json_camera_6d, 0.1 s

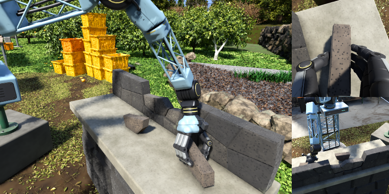R 203 249 739, 9 100 -5, -96 7 -26, 52, tips 0 -39 176, 30 37 178, 0 37 178, -30 37 178. Camera 568, 3 -93 -37
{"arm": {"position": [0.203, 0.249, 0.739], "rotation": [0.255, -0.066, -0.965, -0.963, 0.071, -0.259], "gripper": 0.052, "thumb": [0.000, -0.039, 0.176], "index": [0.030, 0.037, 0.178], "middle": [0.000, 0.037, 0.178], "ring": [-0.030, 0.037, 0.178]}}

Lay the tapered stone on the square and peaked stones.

{"arm": {"position": [0.203, 0.233, 0.734], "rotation": [0.254, -0.069, -0.965, -0.963, 0.072, -0.259], "gripper": 0.037, "thumb": [0.000, -0.014, 0.169], "index": [0.030, 0.023, 0.175], "middle": [0.000, 0.024, 0.176], "ring": [-0.030, 0.024, 0.175]}}
